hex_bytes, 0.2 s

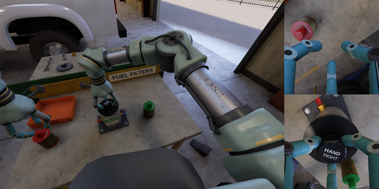R -177 446 361, 0 100 0, 62 0 79, 40, tips 0 -28 145, 25 12 145, -26 15 146. L -387 386 204, 0 100 0, 99 0 15, 38, tips 0 27 147, 24 -14 146, -24 -14 146. Base. Camera 609, 0 72 69, 100 0 0

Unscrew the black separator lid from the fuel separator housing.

8007FB7FF8017FD2A9D10800800800800800800800800800800800800800800800BA9800800800800800800800800800800800800
